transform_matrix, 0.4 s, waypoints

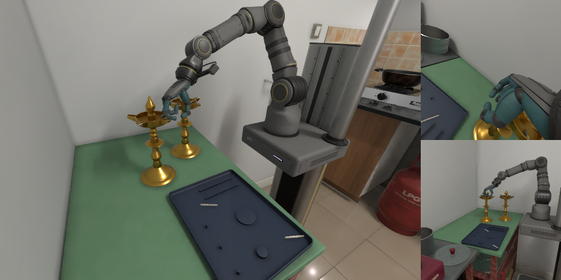R 495 2 253, -4 27 -96, 99 13 0, 5, tips 15 26 90, 15 53 91, 6 36 62. Base. Camera 664 483 467, -44 -76 -48, -88 48 4
matrix: -0.122 0.992 -0.037 0.495 0.954 0.127 0.271 0.002 0.273 -0.003 -0.962 0.253; gripper: 0.005; thumb: 0.015 0.026 0.090; index: 0.015 0.053 0.091; middle: 0.006 0.036 0.062
base: 0.000 0.000 0.000

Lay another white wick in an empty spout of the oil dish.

matrix: 0.353 0.933 0.071 0.473 0.912 -0.360 0.197 0.045 0.209 -0.005 -0.978 0.215; gripper: 0.006
